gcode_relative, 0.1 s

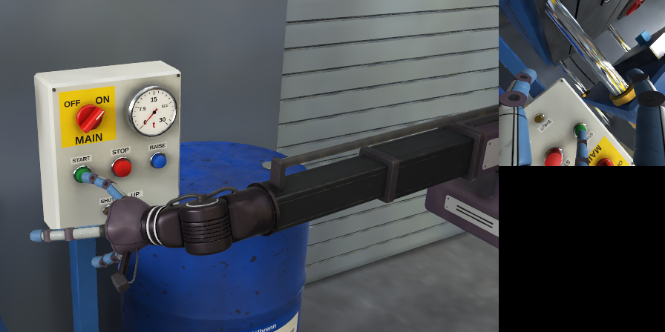R 184 995 1164, 83 48 -27, 6 40 91, 142, tips 0 -82 147, 71 41 147, -70 41 147. Camera -779 1325 1698, 76 -52 -39, -55 -84 5

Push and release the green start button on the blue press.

G91 G1 X2.3 Y-0.1 Z0.2
